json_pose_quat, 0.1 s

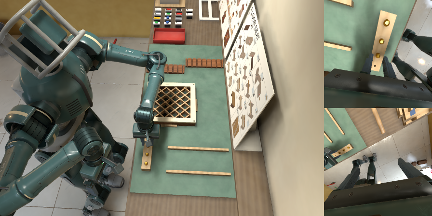R 360 -298 1188, 0 0 -100, 0 -100 0, 110. L 390 8 920, -1 0 -100, -97 -24 1, 28. Base. Camera 682 -624 2057, -20 58 -79, 95 30 -2
{"right": {"position": [0.360, -0.298, 1.188], "rotation": [0.000, -1.000, 0.001, 0.000], "gripper": 0.110}, "left": {"position": [0.390, 0.008, 0.920], "rotation": [0.001, 0.788, -0.615, -0.004], "gripper": 0.028}, "base": [0.000, 0.000, 0.000]}

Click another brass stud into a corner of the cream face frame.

{"left": {"position": [0.390, 0.008, 0.917]}}
